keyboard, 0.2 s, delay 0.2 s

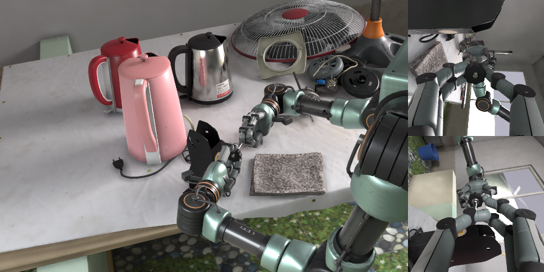R 36 831 1117, -42 -6 -91, -5 -99 9, 0, tips 0 12 129, 12 22 147, -12 8 143. L -1 827 1056, 40 8 91, 8 -100 6, 25, tips 0 22 145, 12 -21 145, -12 -20 146. Camera 1004, -5 58 81, 100 9 0

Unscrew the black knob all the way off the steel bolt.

R> d1 w4 thumb 0 1 -1 L> x15
